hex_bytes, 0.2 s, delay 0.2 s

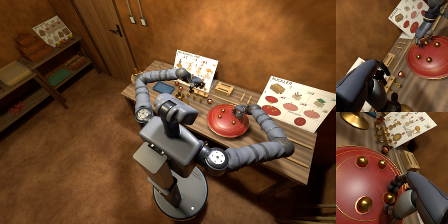R 404 1069 709, 0 100 -1, -29 1 96, 39, tips 15 20 125, 24 74 126, 6 74 126, -10 40 66, -21 39 60. L 104 853 804, 0 100 0, -90 0 -44, 29, tips 16 -17 107, 17 -77 108, 6 -44 74, -10 -40 66, -21 -39 60. Base. Camera 1165, -10 80 59, 99 12 0

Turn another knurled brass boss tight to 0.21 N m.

8008008008007FE545963800800800800800800800800800800800800800800800800800800800800800B32800800800800800800800800800800800800800800800800800800
